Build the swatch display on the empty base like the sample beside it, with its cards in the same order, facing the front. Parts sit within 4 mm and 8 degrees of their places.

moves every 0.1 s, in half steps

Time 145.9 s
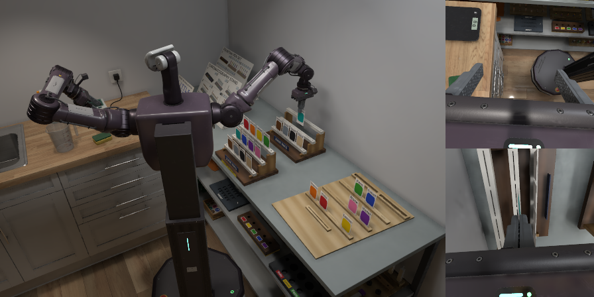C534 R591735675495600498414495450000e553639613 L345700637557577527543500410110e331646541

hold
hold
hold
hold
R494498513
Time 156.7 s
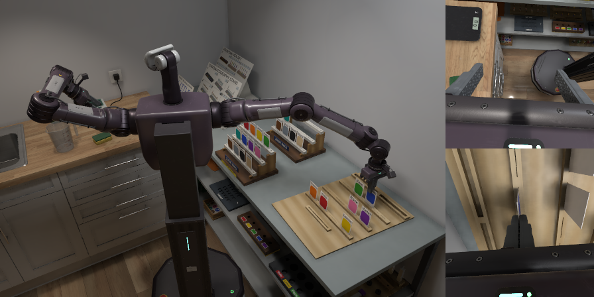C534 R647764549500600500409500459000e569667566 L345700638558577527543500410110e331646542

R449444504
R436462532500498500500
R431486564e471430507
R441496588501498503500
R454496599
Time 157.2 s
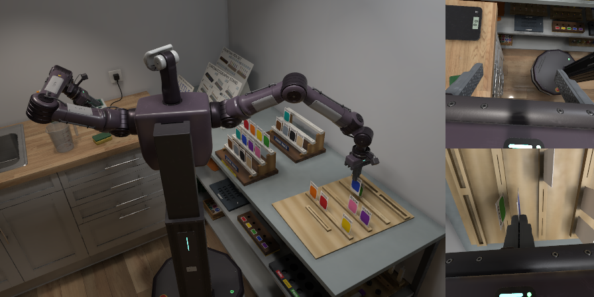C534 R632755561500600500409500458000e561646566 L344700638558577527543500410110e331646542

R459494602
R458492599499500502500
R458488599499498502500
R460486600501498503500
R461486599
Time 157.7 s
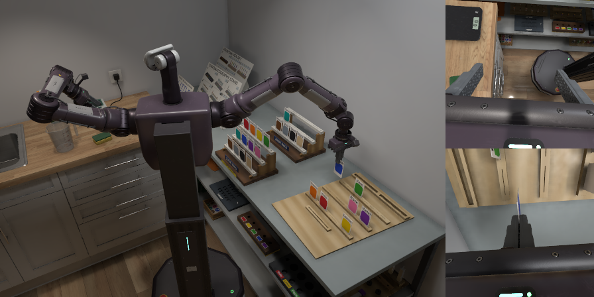C534 R620753590499600499410498457000e558639571 L344700638558577527543500410110e331646542

R462486600
R462484600501498503500
R462482600
R464480601
R464480601499498502500e503500543
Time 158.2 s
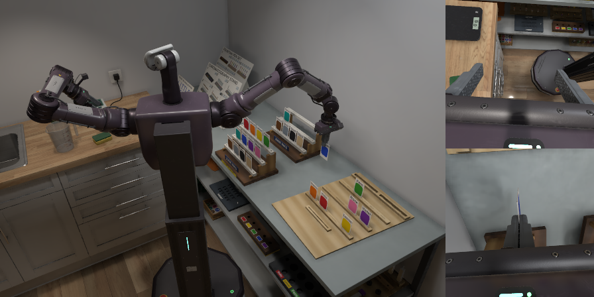C534 R610749619498600499410497456000e558638579 L344700638558577527543500410110e331646542

R465480599e504502548
R464482598e505506547
R464482598e506508549
R465480599502498501500e502508554
R465480599
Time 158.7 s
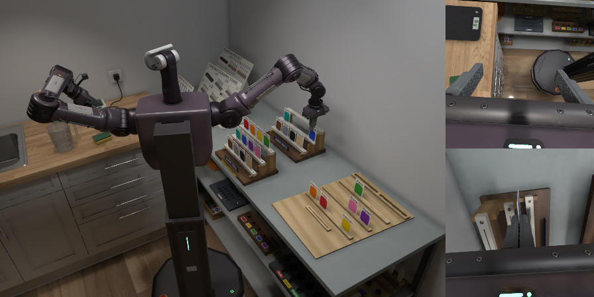C534 R600743647497600498411496455000e559639593 L344700638558577527543500410110e331646542

R465480599499498502500
R464478601
R464480601
R462480600502498501500
R465482597
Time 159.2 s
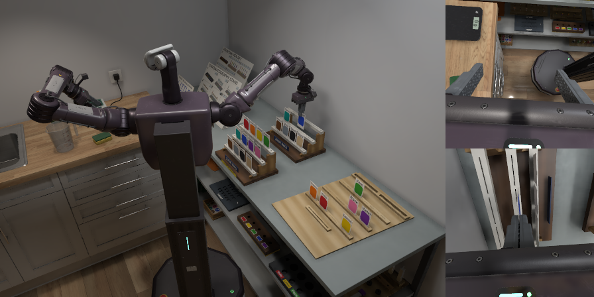C534 R590738676496600497412495454000e555642613 L344700638558577527543500410110e331646542

R468496580
R477514559502498501500
R488526533
R497530512
R500518500
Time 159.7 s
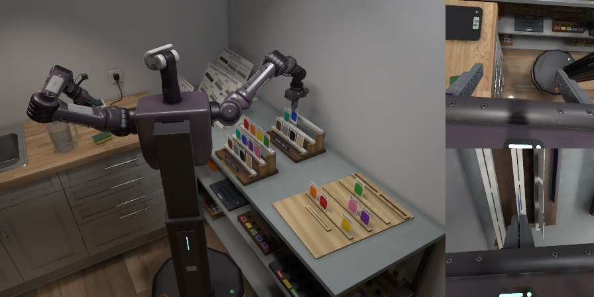C534 R585743690495600497412494453000e551647626 L344700638558577527543500410110e331646541

R499504497
R499498497
hold
hold
hold
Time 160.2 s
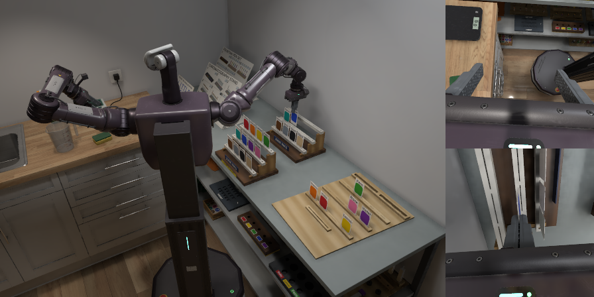C534 R585744690495600497412495453000e552648626 L344700638558577527543500410110e331646541

hold
R501498496
hold
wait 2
R498500496
R496502495499500502500
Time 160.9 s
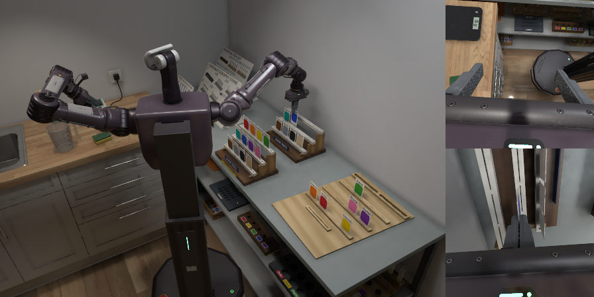C534 R585744690495600497412495453000e552648625 L344700638558577527543500410110e331646541

R494506494
R495506497
R498506496
R499508497
R499510497
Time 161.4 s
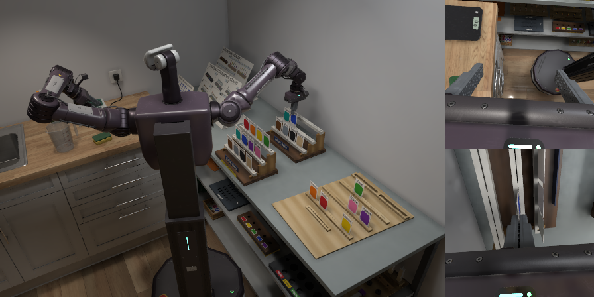C534 R585746689494600497412494453000e552649626 L344700638558577527543500410110e331646541

R498508496
R498508496
R498508496
R498508496
R498508496
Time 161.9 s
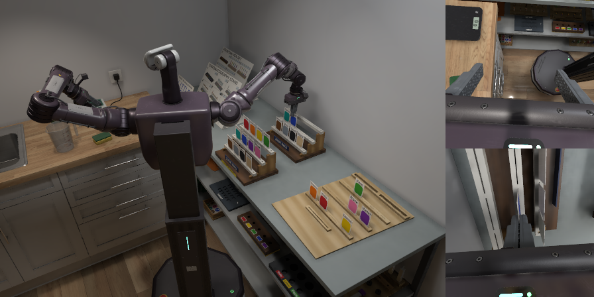C534 R584749689495600497412494453000e553650625 L344700638558577527543500410110e331646541

R498506496
R497502498
hold
hold
R499502497500500500520
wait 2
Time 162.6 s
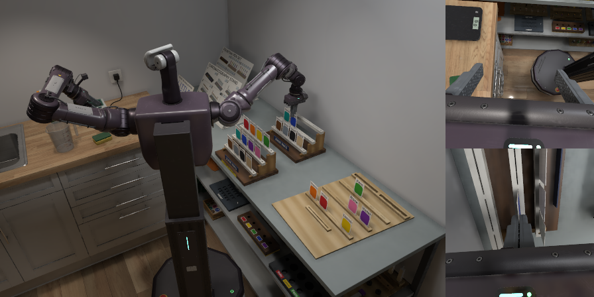C534 R584749689495600497412495453000e553650625 L344700638558577527543500410110e331646541

hold
hold
hold
R499490497
R499472497
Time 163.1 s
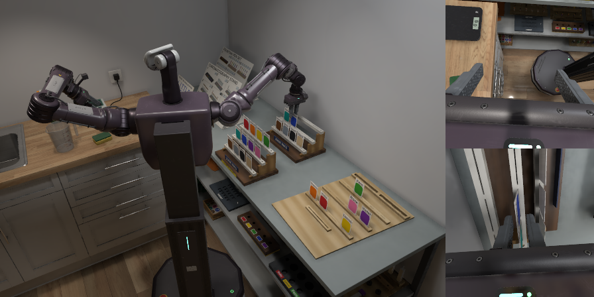C534 R584749689495600497412494453020e553650625 L344700638558577527543500410110e331646541

R503456492
R511452469
R518460440e507466454
R525482416500502500500
R529500402
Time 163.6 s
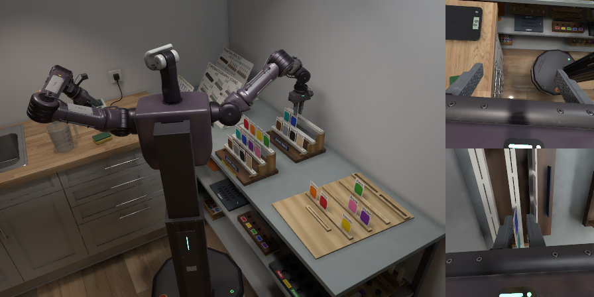C534 R589740675495600497412494454020e555643614 L344700638558577527543500410110e331646541

R530508397
R529508399499500497500
R526508400499502497500e509486429
R526506400e500484435
R527504398e495484439
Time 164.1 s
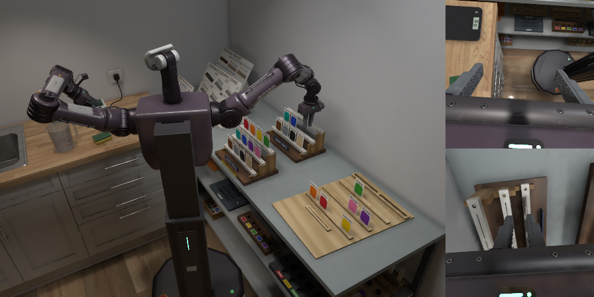C534 R597743647496600498411495454020e559639593 L344700638558577527543500410110e331646542

R529506399e493486442
R529506399501502498500e489486447
R529508399
R529506399
R529506399
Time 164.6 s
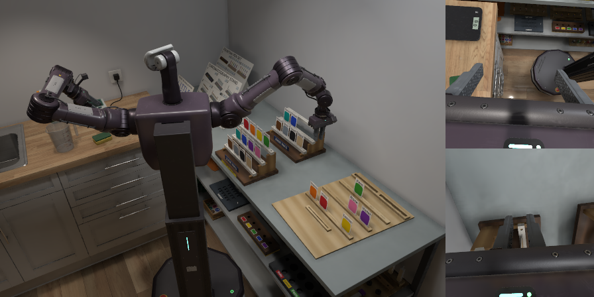C534 R605745619497600499411496455020e556636578 L344700638558577527543500410110e331646542

R529506399
R529506399501502498500
R529506399
R527506398499502497500
R526508400
